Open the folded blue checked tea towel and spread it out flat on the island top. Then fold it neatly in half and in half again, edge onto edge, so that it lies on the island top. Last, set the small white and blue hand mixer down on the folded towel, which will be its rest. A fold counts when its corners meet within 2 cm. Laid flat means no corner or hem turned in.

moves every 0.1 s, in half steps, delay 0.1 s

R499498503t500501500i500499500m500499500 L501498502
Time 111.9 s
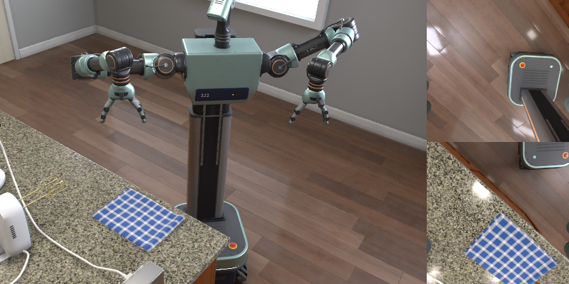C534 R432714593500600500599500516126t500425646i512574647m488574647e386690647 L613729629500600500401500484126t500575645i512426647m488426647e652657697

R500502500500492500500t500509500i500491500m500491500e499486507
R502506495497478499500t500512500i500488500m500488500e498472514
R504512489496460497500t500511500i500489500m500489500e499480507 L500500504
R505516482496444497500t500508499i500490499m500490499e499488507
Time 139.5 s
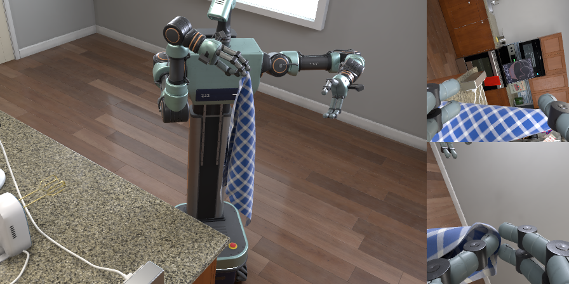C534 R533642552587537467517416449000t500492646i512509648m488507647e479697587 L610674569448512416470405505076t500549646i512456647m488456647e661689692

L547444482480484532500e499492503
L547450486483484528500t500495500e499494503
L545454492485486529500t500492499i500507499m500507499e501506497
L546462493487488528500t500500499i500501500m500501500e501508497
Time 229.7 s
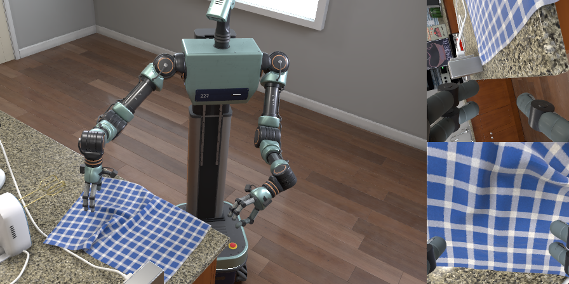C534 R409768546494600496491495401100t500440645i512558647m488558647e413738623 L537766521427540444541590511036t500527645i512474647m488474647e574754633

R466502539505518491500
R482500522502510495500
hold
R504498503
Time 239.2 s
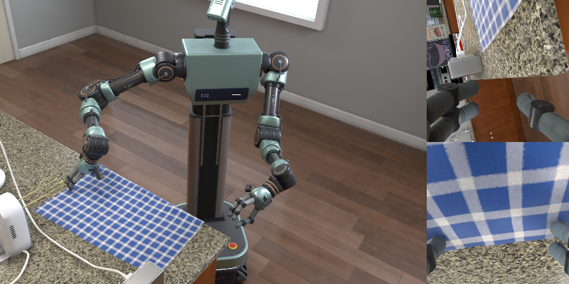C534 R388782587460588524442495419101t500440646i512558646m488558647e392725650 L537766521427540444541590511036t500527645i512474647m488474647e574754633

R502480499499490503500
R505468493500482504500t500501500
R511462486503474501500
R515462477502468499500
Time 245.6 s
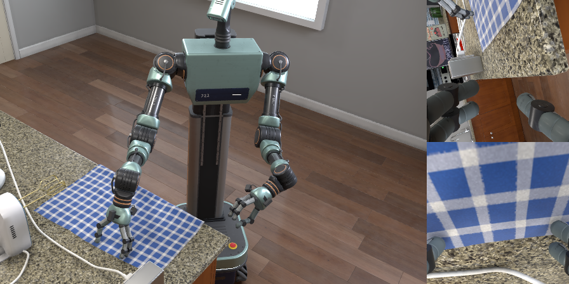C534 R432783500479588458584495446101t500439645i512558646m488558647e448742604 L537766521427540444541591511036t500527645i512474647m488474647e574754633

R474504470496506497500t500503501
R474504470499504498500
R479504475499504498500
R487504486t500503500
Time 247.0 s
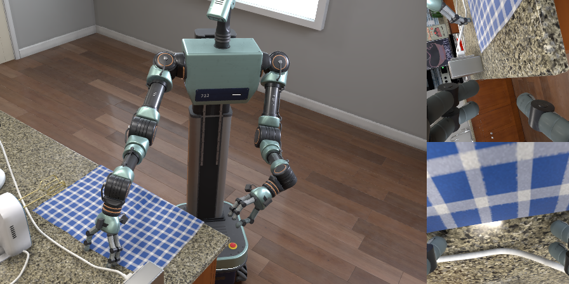C534 R425782492476588459581495442100t500441646i512558646m488558647e449727595 L537766521427540444541591511036t500527645i512474647m488474647e574754633

R502480504504470500500i500487501m500488500
R503472512507466501500t500508500i500487500m500488500
R505472515507464501500t500504500i500488500m500488500
R505476515508462503500t500504500i500488500m500488500
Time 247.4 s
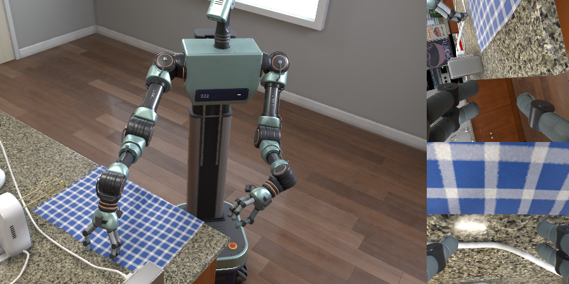C534 R426779492485590459592497462074t500453646i512543647m488545647e446728596 L537766521427540444541590511036t500527645i512474647m488474647e574754633

R506486513508464503500t500505500i500489500m500488500
R504490513507464501500t500508500i500495500m500495500
R506492517507462501500t500510500i500496500m500495500
R506492522506462499500t500501500m500498500
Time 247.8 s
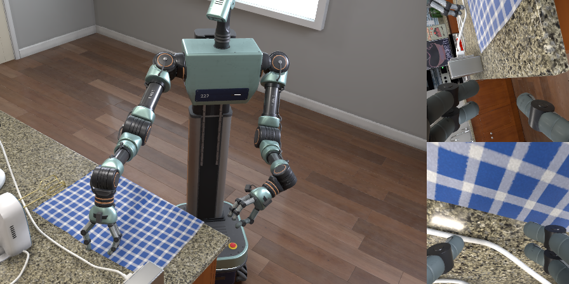C534 R427776495496592461599500489056t500459646i512533647m488533647e443727596 L537766521427540444541590511036t500527645i512474647m488474647e574754633

R507492523508464498500t500504499i500494499m500493499
R507492523508462498500t500502500i500499500m500499500
R510494524507462497500t500507499i500497499m500497499
R509496527506462495500t500503500i500502500m500502500
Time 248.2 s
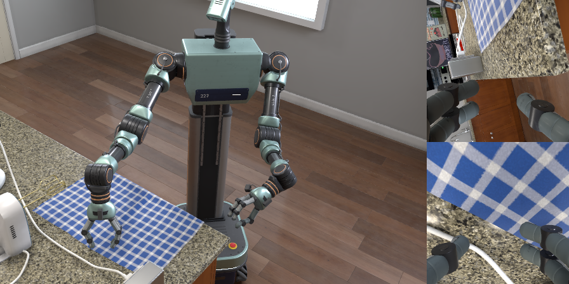C534 R428775499507594467598499517048t500464645i512529646m488529646e441726597 L537766521427540444541590511036t500527645i512474647m488474647e574754633

R507494528505464496500t500503500i500499500m500499500
R507494528504466494500i500502500m500502500
R508498525504470494500
R506496522503476496500
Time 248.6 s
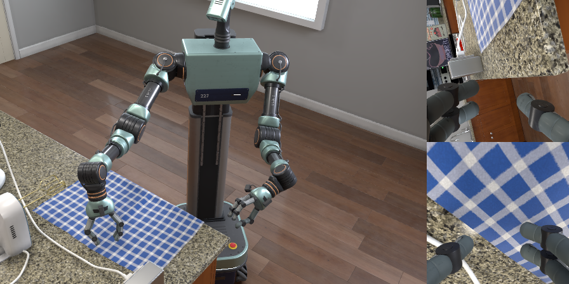C534 R430775504519594473590494542045t500468645i512530646m488530646e438726598 L537766521427540444541590511036t500527645i512474647m488474647e574754633

R506496513501488497500
hold
R502496504500500500500
hold
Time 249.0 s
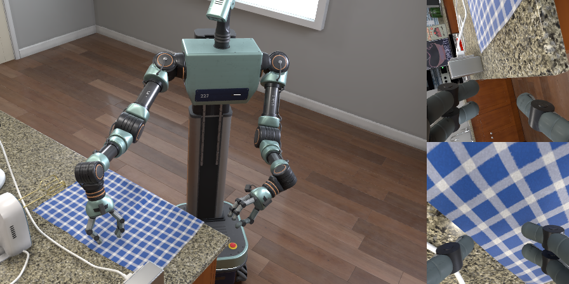C534 R431775506523594476586492550046t500468645i512531646m488531646e437725598 L537766521427540444541590511036t500527645i512474647m488474647e574754633

R503500505
R502512504
R502522504501500502500
R502522504
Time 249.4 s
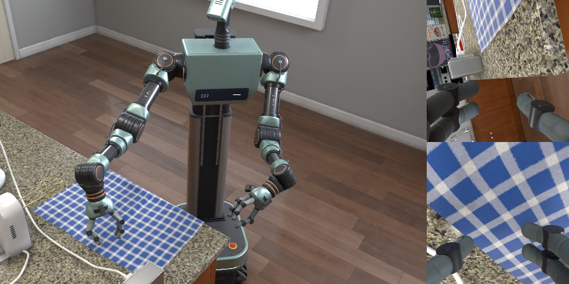C534 R430777506522594476587492549046t500468645i512531646m488531646e437725598 L537766521427540444541590511036t500527645i512474647m488474647e574754633

R502518504501502502500
R500510504
hold
R500498504500500500500
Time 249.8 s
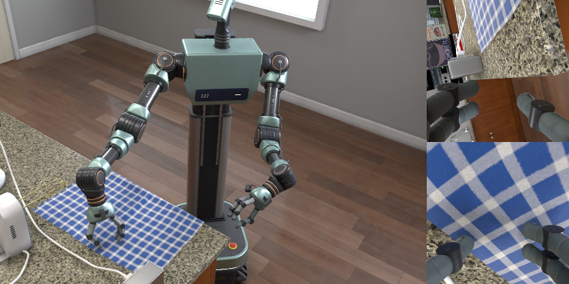C534 R430781506521595477587492549046t500468645i512531646m488531646e438725597 L537766521427540444541590511036t500527645i512474647m488474647e574754633

R502496504
hold
hold
R503502505
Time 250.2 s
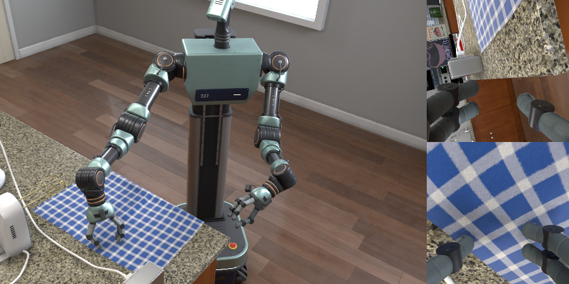C534 R430781506522595477587492549046t500468645i512531646m488531646e438725597 L537766521427540444541590511036t500527645i512474647m488474647e574754633

R503506505
R502508504
R502508504
R504512505
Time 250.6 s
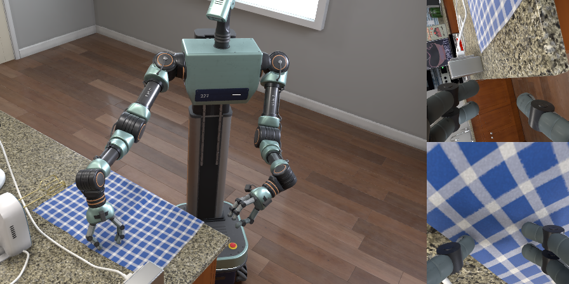C534 R430782505521595477587492549045t500469645i512531646m488531646e438724597 L537766521427540444541590511036t500527645i512474647m488474647e574754633

R502496504m500500501
R503496505t500498501
hold
hold
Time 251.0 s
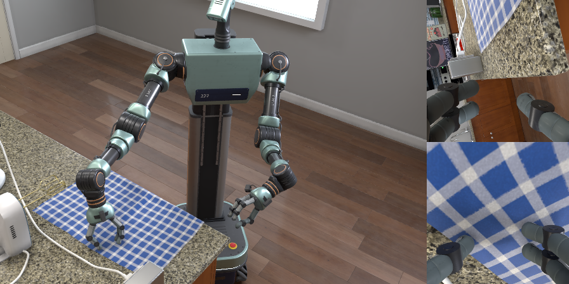C534 R430782505521595477587493549045t500468645i512531646m488531647e438724597 L537766521427540444541590511036t500527645i512474647m488474647e574754633

hold
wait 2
R504500505
R504502505
hold
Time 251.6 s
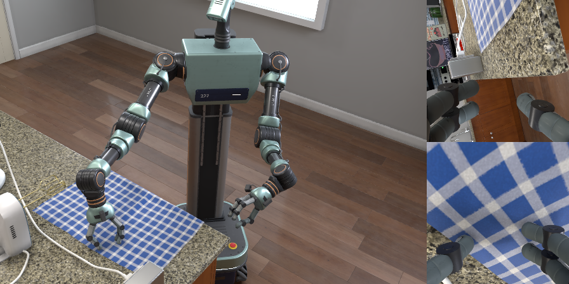C534 R430782506521595477587493549046t500468646i512531646m488531647e438725597 L537766521427540444541590511036t500527645i512474647m488474647e574754633

hold
R504502503
hold
hold
hold
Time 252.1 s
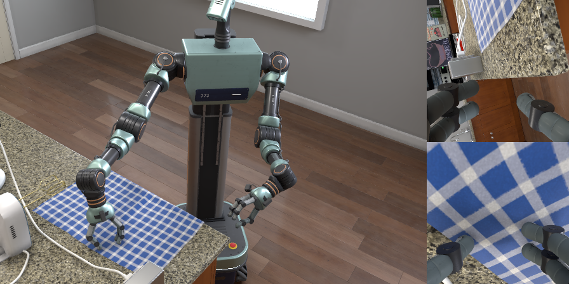C534 R430782505521595476587493549046t500468645i512531646m488531647e438724596 L537766521427540444541590511036t500527645i512474647m488474647e574754633

R504504505
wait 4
Rt500504500i500496500m500494499
Rt500505500
Ri500496500
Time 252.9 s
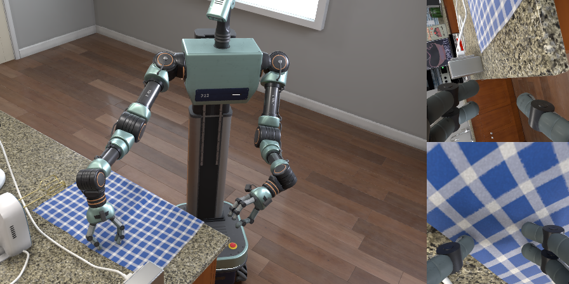C534 R430782505521595476587493549045t500468645i512530646m488530647e438724597 L537766521427540444541590511036t500527645i512474647m488474647e574754633

Rt500505500i500496500m500496500
Rt500505500i500496500m500496500
Rt500505500i500496500m500496500
Rt500505500i500496500m500496500
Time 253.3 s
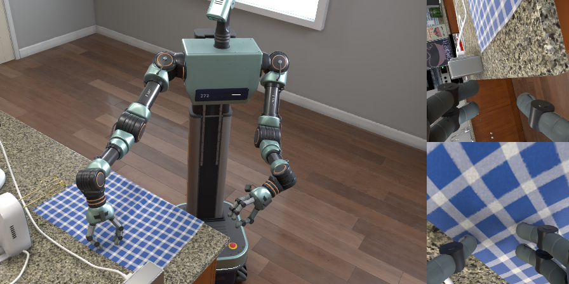C534 R430782505521595476587493549036t500471646i512525646m488524646e438724597 L537766521427540444541590511036t500527645i512474647m488474647e574754633

Rt500505500i500496501m500496501
Rt500505500i500496501m500496501
Rt500506500i500496500m500495500
R504504505t500506500i500495500m500494500
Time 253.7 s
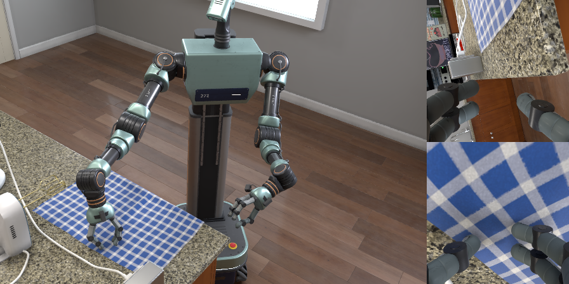C534 R430782505521595476587493549028t500475646i512521647m488520647e438724597 L537766521427540444541590511036t500527645i512474647m488474647e574754633

Rt500506500i500495500m500494500
Rt500506500m500495500
Rt500506500i500495500m500494500
Rt500506500i500495500m500494500
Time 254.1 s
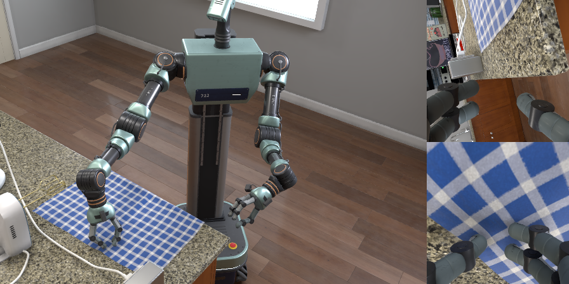C534 R431782506522595477587492549017t500482646i512518647m488513647e438724596 L537766521427540444541590511036t500527645i512474647m488474647e574754633

Rt500506500i500495500m500494500
Rt500506500i500494500m500494500
Rt500506500m500494500
Rt500506499i500493499m500494499
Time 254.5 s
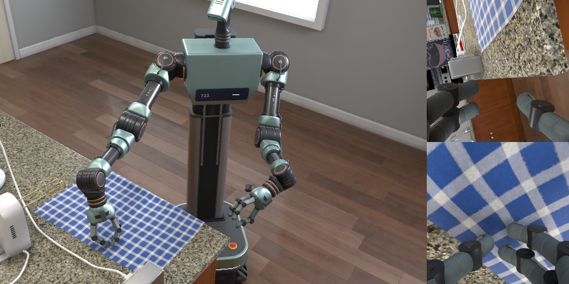C534 R431782506522595477587492549006t500489646i512517647m488506647e438724596 L537766521427540444541591511036t500527645i512474647m488474647e574754633

Rt500506499i500493499
Rt500506499i500493499
Rt500505500
Rt500505500i500493500
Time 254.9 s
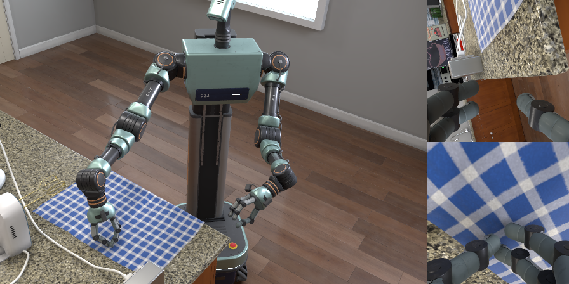C534 R431782506522595477587492549000t500494646i512514647m488503647e438723596 L537766521427540444541591511036t500527645i512474647m488474647e574754633

Ri500493499m500497499
Ri500493499
Ri500492499m500496499
Ri500492499
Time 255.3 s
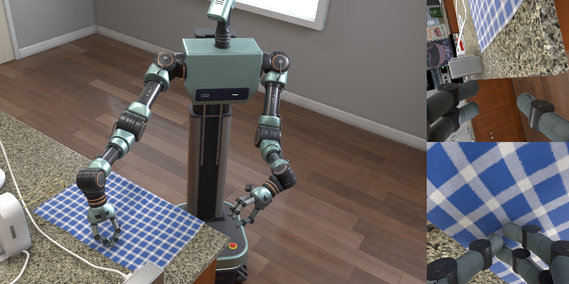C534 R431782506522595477587492549000t500496647i512513648m488504648e438723596 L537766521427540444541591511036t500527645i512474647m488474647e574754633

Ri500492499
Ri500491499
Ri500491498
Ri500491498
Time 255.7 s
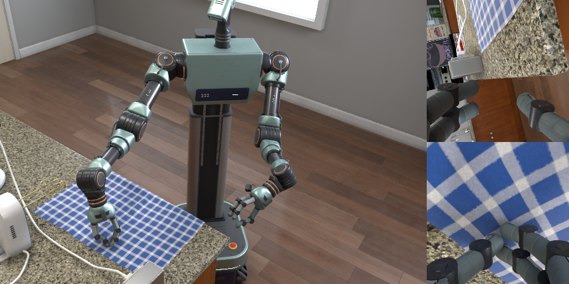C534 R431782506522595477587492549000t500496647i512510649m488504648e438723596 L537766521427540444541591511036t500527645i512474647m488474647e574754633

Rt500503498i500495498
R496510502t500507497i500493497m500493497
R497512504t500510495i500491496m500490496
R497514504t500511495i500490496m500489495
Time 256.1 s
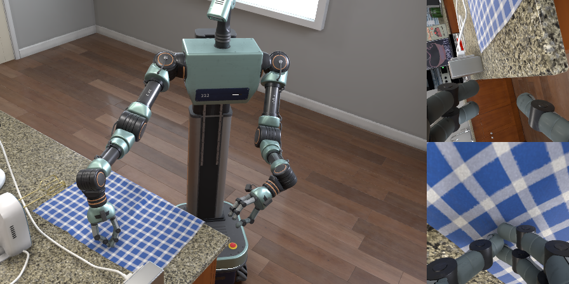C534 R431782505522595477587492549000t500497646i512507647m488504648e438723596 L537766521427540444541591511036t500527645i512474647m488474647e574754633

Rt500510495
hold
R492512497497500504500
R487512491493500503500
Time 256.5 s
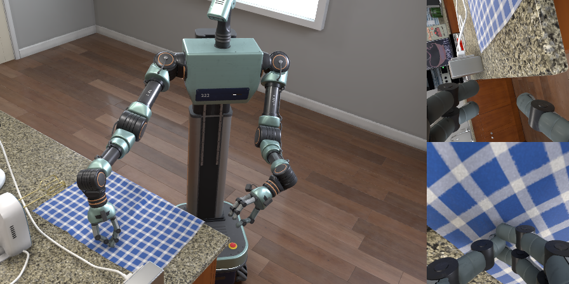C534 R431782505522595477587492549000t500499646i512506646m488504648e439723596 L538766522427540444541591511036t500527645i512474647m488474647e574754633

R485512487491498504500
R482512486489498505500
R484512486489500505500
R484512486489500505500
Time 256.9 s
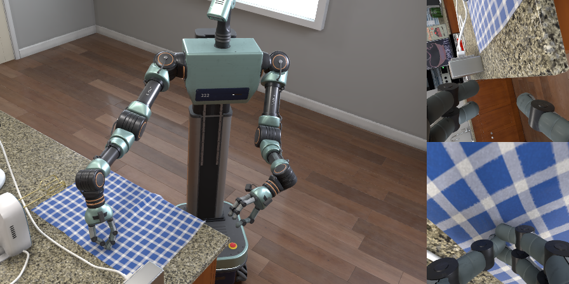C534 R428782502519594471587498550000t500499646i512506646m488504648e438723596 L537766522427540444541591511036t500527645i512474647m488474647e574754633

R484510486489500505500
R485510487489500505500
R485510487489500505500
R485510487489500505500i500493498
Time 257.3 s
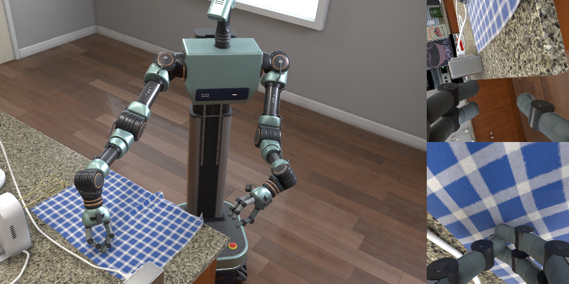C534 R426782499516592464587504550000t500499646i512505646m488504648e438723596 L537766521427540444541591511036t500527645i512474647m488474647e574754633

R485510487491500504500
R485508487491500504500
R489508492493500503500
hold
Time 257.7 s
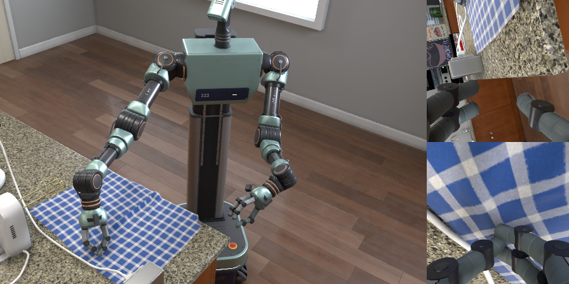C534 R423782495514590458586510549000t500499646i512505646m488504648e437722596 L538766521427540444541591511036t500527645i512474647m488474647e574754633

hold
hold
hold
hold
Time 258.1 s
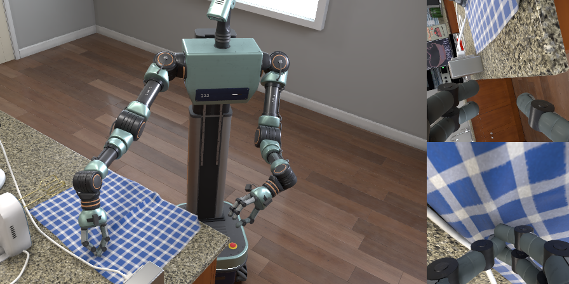C534 R423782495514589457586510549000t500499646i512505646m488504648e437723596 L537766521427540444541591511036t500527645i512474647m488474647e574754633

hold
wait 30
R501496502
R501480506501500497500t500507496i500495498m500492496
R501464515502498495500t500499498i500500499m500499497
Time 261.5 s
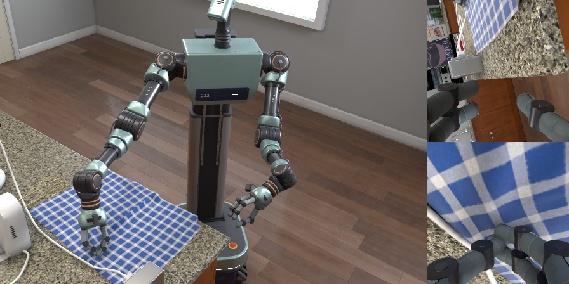C534 R423782495513589457586510549000t500498646i512505646m488504648e437723596 L537766521427540444541591511036t500527645i512474647m488474647e574754633

R496456542511498495500t500492499i500504500m500505498
R491456569521498492500t500491500i500506500m500507499
R483468588529498490500i500505501
R478482597531498491500
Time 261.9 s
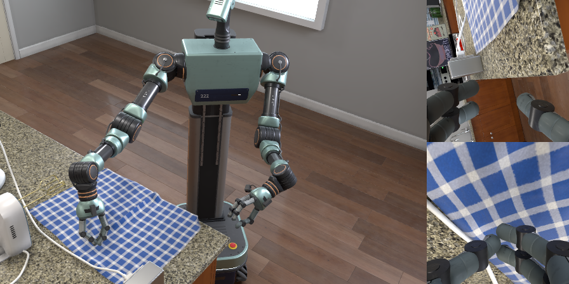C534 R421774503518592465586502551000t500492645i512508646m488507646e432727600 L537766521427540444541590511036t500527645i512474647m488474647e574754633

R475492599531498491500t500498500
R474494602530498494500
R474494602529498495500
R475494603525498497500
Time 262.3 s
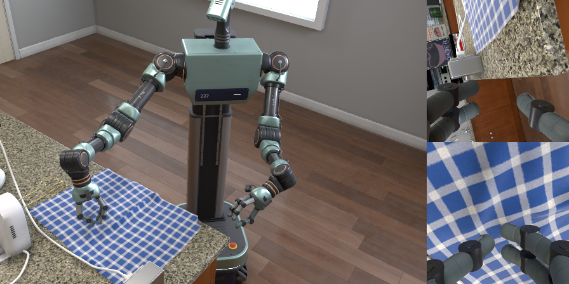C534 R416772524523596486585487551005t500488645i512511647m488511646e423731607 L537766521427540444541590511036t500527645i512474647m488474647e574754633

R474496602518498500500
R476498601515498504500
R475502603514498506500
R477504603515498508500
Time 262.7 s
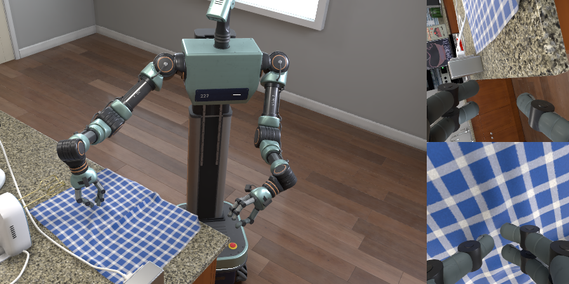C534 R410772545523597501585480549006t500488645i512511647m488511646e411734621 L537766521427540444541590511036t500527645i512474647m488474647e574754633

R477508600519500511500
R478512597522504514500
R480514592524504513500
R481514585524504513500
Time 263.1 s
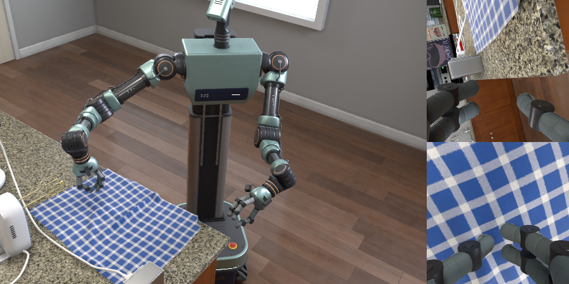C534 R405774567514598514587481546006t500488645i512511647m488511646e398730637 L537766521427540444541590511036t500527645i512474647m488474647e574754633

R484512568520504510500
R489508550516504506500
R494504529510502502500
hold
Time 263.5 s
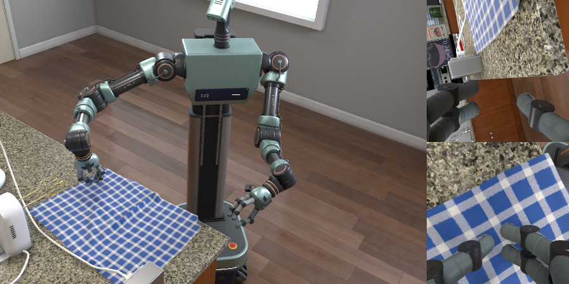C534 R401777581508596528589481541006t500488645i512511647m488511646e392723645 L537766521427540444541590511036t500527645i512474647m488474647e574754633

hold
hold
R502510504501500502500
R502522504500500504500
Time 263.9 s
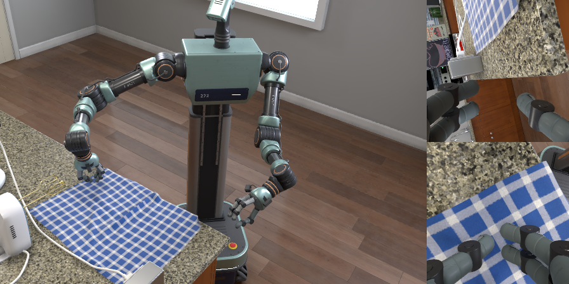C534 R401777582508595530589480541006t500488645i512511647m488511646e392723645 L537766521427540444541590511036t500527645i512474647m488474647e574754633

R502516504
R502504504
hold
hold
